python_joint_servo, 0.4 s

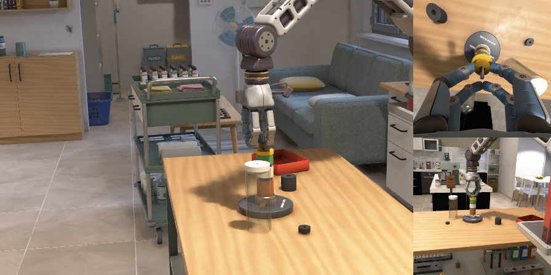R joints -27 50 76 0 54 -71, 811 311 179, 1 0 -100, -15 99 0, 22, tips 19 -18 147, 18 20 146, -18 6 141, -18 -5 141. Torso joints 536. Camera 1114 1885 572, -11 -97 -23, -99 12 -3
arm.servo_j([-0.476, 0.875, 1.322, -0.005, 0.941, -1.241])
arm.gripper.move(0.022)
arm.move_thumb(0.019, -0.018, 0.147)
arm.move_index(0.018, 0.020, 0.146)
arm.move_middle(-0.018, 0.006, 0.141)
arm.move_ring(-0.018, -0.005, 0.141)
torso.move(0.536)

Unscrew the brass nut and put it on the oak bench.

arm.servo_j([-0.499, 0.869, 1.331, -0.001, 0.943, -2.178])
arm.gripper.move(0.007)
arm.move_thumb(0.019, -0.002, 0.140)
arm.move_index(0.018, -0.004, 0.136)
arm.move_middle(-0.018, -0.002, 0.138)
arm.move_ring(-0.018, 0.002, 0.138)
